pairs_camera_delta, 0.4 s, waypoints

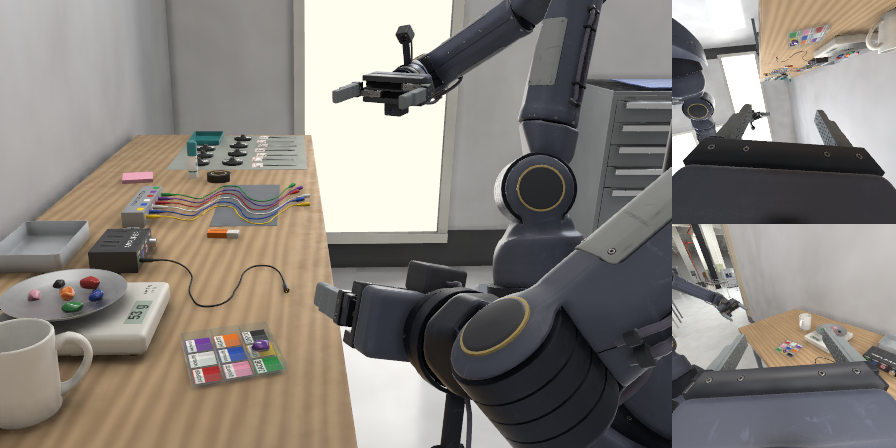R 56 -202 1019, -52 34 -79, -86 -17 49, 110. L 38 70 556, -31 -5 95, -94 -17 -31, 91. Camera 435, 1 -95 -32

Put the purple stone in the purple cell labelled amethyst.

R: position x=+0 y=+0 z=+0 | L: position x=-24 y=-4 z=+46 rotation rx=-16.2 ry=+5.4 rz=+11.3 grip=-9
